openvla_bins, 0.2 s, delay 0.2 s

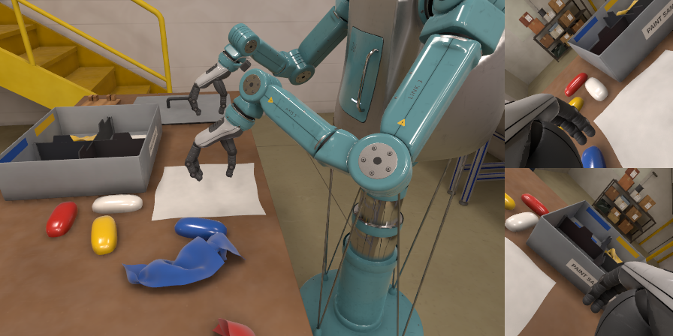R -126 -171 1041, 0 87 48, -100 3 -5, 51, tips 15 14 124, 21 80 125, 4 80 125. L -87 9 803, 0 88 48, 100 -4 6, 52, tips 15 -13 124, 21 -80 125, 4 -80 126. Base. Camera 510, 0 -88 -48

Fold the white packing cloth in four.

127 154 125 129 126 127 137 128 128 128 128 128 128 128 128 128 124 140 139 128 128 128 139 128 128 128 128 128 128 128 128 128 128 128 128
